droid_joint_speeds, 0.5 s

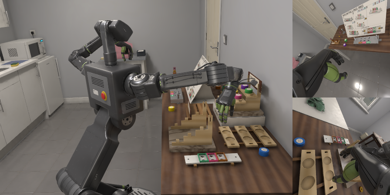R joints 110 57 -124 80 -69 112 11, 396 -433 124, 0 0 -100, -99 -14 0, 76, tips 15 1 125, 24 92 125, 6 92 125, -10 40 66, -21 39 60. L joints 140 84 -104 112 91 -88 28, 402 396 331, 0 -1 -100, -100 0 0, 32, tips 15 -23 125, 23 -70 125, 7 -70 125, -10 -40 66, -21 -39 60. Torso joints 378. Base. Camera -603 -1034 671, 59 73 -35, 76 -65 -7

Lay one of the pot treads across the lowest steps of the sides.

[-0.15, 0.04, 0.04, -0.24, 0.26, -0.12, 0.41, 0.21, 0.000, 0.000, 0.000, 0.000, 0.000, 0.000, 0.000, 0.000, 0.000, 0.000, 0.000, 0.000, 0.000, 0.000, 0.000, 0.00, 0.00, 0.00, 0.00, 0.00, 0.00, 0.00, 0.66, 0.000, 0.000, 0.000, 0.000, 0.000, 0.000, 0.000, 0.000, 0.000, 0.000, 0.000, 0.000, 0.000, 0.000, 0.000, 0.001, 0.000, 0.000, 0.000]
